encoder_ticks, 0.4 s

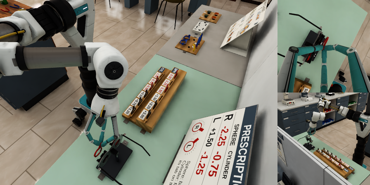R joints 133 59 -127 118 90 -96 -128, 527 -422 1013, 3 -39 -92, -100 0 -3, 1, tips 0 -8 199, 5 4 198, -5 4 198. Torso joints 317. Base. Camera 732 -533 1542, -31 55 -78, 85 52 3
3556,2723,597,3395,3069,955,592,1,0,-8,199,5,4,198,-5,4,198,317,0,0,2048

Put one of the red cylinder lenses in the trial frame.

3541,2711,599,3374,3064,965,586,0,0,2,195,-6,-4,193,5,-3,193,317,0,0,2048
